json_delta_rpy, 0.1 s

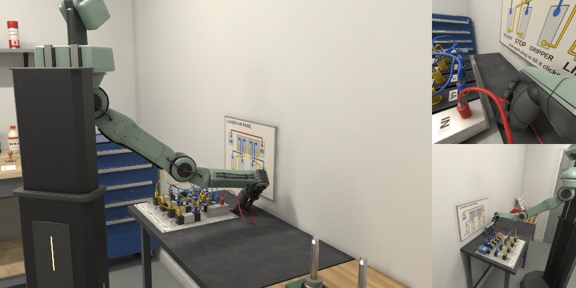R 573 -406 -9, 1 48 -88, 100 -1 1, 1, tips 24 40 128, 25 70 129, 8 52 79, -13 49 71. Base. Camera -1187 -767 651, 95 24 -19, 25 -97 0

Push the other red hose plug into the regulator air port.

{"arm": {"grip": 0.04, "thumb": {"thumb_x": 0.0, "thumb_y": -1.9, "thumb_z": 0.0}, "index": {"index_x": 0.0, "index_y": 1.5, "index_z": 0.1}}}
